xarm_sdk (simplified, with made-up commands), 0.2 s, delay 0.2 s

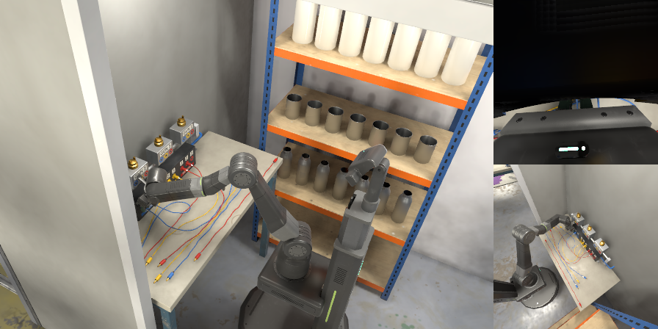R 692 189 867, 38 0 -93, 0 -100 0, 12. Base. Camera -250 1150 2256, 33 -68 -66, -88 -47 4
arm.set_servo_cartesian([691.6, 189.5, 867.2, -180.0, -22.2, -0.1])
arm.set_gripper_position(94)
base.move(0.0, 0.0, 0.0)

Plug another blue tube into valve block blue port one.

arm.set_servo_cartesian([689.9, 188.9, 867.3, -180.0, -22.1, -0.1])
arm.set_gripper_position(210)
base.move(-0.7, 0.0, 0.0)
